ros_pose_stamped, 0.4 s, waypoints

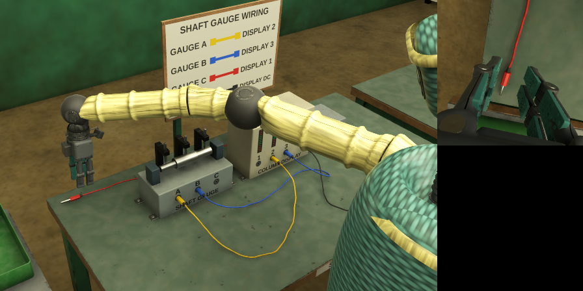R 1008 62 937, 2 6 -100, -95 30 0, 35. Base. Camera -47 740 1869, 51 -65 -56, -78 -63 2
pose: {position: {x: 1.0077, y: 0.0624, z: 0.9373}, orientation: {x: -0.592, y: 0.805, z: 0.021, w: 0.026}}
gripper: {position: 0.0354}
base: {forward: 0.0000, left: 0.0000, turn_left: 0.000}

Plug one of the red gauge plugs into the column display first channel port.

pose: {position: {x: 1.0081, y: 0.0631, z: 0.8776}, orientation: {x: -0.592, y: 0.805, z: 0.020, w: 0.027}}
gripper: {position: 0.0255}
